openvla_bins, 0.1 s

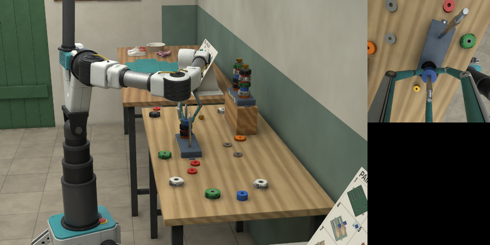R 12 -7 2369, 0 94 34, -100 -2 5, 34, tips 0 -22 199, 21 12 199, -20 12 199. Base. Camera 917, 0 -94 -34

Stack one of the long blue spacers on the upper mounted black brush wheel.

128 128 128 128 128 128 51 128 128 128 129 128 127 127 129 127 128 128 128
